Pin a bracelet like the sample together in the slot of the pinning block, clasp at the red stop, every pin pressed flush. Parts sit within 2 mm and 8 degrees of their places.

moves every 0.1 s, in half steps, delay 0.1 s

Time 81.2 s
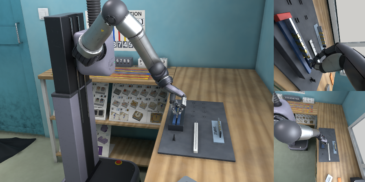C521 R537614485490591459597500476000t517530605i518547605m506537563r492534556e480514482

R500510504
hold
R500502509
R502500510
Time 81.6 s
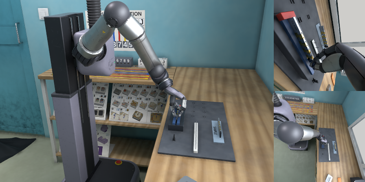C521 R537616485490591459597500476000t517530605i518547605m506537563r492534556e481515482

R503500512
R503498512
R501498512
R500498509
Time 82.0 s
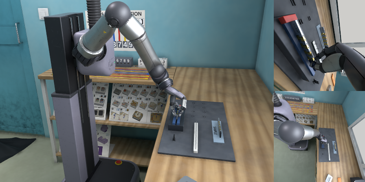C521 R538616486490591459597500476000t517530605i518547605m506537563r492534556e482515483

R499500506
hold
R499500502
R499500502
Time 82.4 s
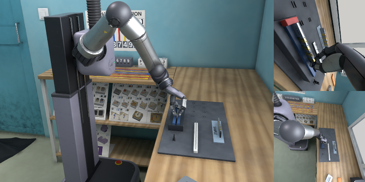C521 R538616487490591459597500476000t517530605i518547605m506537563r492534556e483515483

hold
R499500502
hold
hold
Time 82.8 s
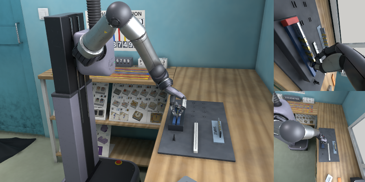C521 R538616487490591459597500476000t517530605i518547605m506537563r492534556e483515483

Rt500497500i500503500
hold
hold
hold
hold
